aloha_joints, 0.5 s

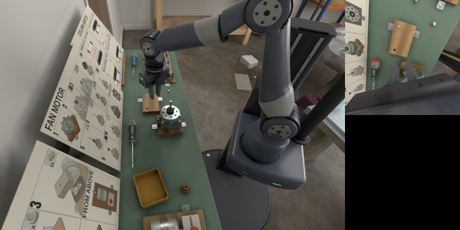R joints 90 32 81 0 66 29, 58 -464 115, 0 0 -100, -87 49 0, 20. Torso joints 442. Base. Camera 592 -210 652, -63 -20 -75, -36 93 5
[1.575, 0.563, 1.421, 0.001, 1.160, 0.507, 0.19, 0.442, 0.000, 0.000, 0.000]

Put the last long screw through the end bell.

[1.658, 0.714, 1.242, 0.003, 1.188, 0.754, 0.19, 0.442, 0.000, 0.000, 0.000]
